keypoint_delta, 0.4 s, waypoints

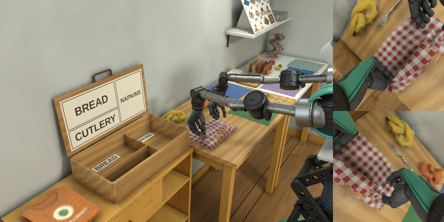R 294 845 1542, 42 86 -28, -73 50 47, 35, tips 15 22 124, 21 72 125, 4 72 125, -13 72 121, -27 75 109. L 185 852 1384, 39 79 -47, 50 -61 -61, 0, tips 13 -41 124, 22 -48 125, 3 -49 126, -12 -47 122, -28 -49 109. Base. Camera 1712, 0 46 89, 100 0 0

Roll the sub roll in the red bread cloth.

R529456487469529518454511528t500500501m500500500r500500500l499500500 L500500500t507465480i496521489m502514493l500500500 B500500500
